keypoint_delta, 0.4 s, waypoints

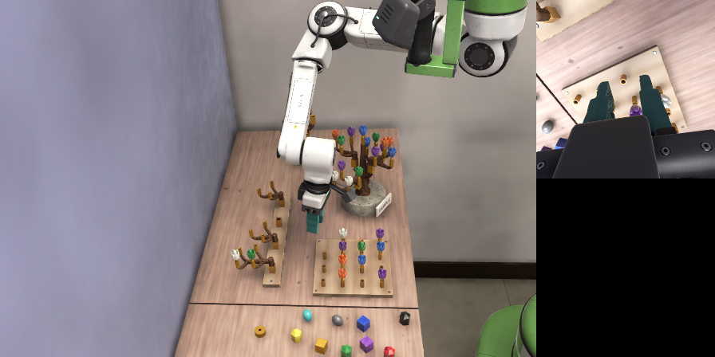R 24 1024 1152, -10 99 3, 36 0 93, 32. Base. Camera 1149, -6 60 80, 100 10 0

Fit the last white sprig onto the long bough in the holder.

R574525524500500500500500500 B500500500
